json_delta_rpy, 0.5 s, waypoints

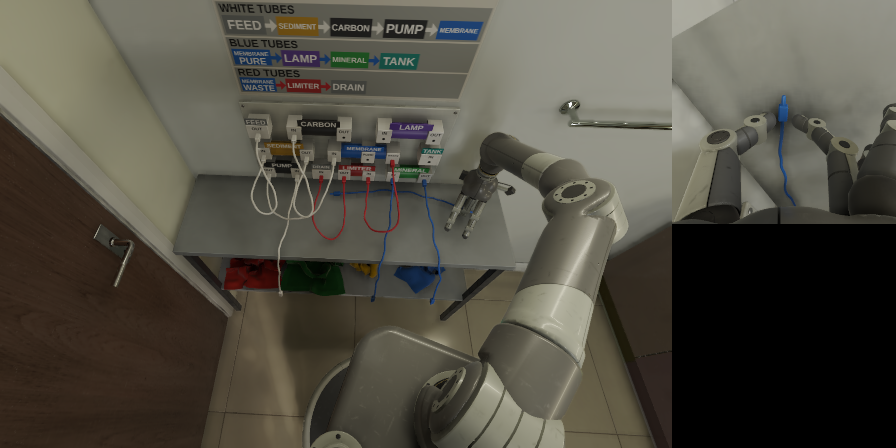R 758 -8 812, -1 0 -100, -99 10 1, 21, tips 0 -23 176, 30 125 157, 0 21 178, -30 125 157. Base. Head 22 60. Camera 3 181 1768, 47 19 -86, 37 -93 0

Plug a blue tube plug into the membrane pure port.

{"arm": {"position": {"x": -0.3, "y": -0.1, "z": -13.1}, "rotation": {"roll": -0.7, "pitch": -0.1, "yaw": -0.1}, "grip": 0.06, "thumb": {"thumb_x": 0.0, "thumb_y": 6.2, "thumb_z": -0.4}, "index": {"index_x": 0.0, "index_y": 1.0, "index_z": -0.2}, "middle": {"middle_x": 0.0, "middle_y": -6.0, "middle_z": 0.0}, "ring": {"ring_x": 0.0, "ring_y": -0.8, "ring_z": -0.2}}, "base": {"forward": -0.1, "left": 0.0, "turn_left": 0.0}}
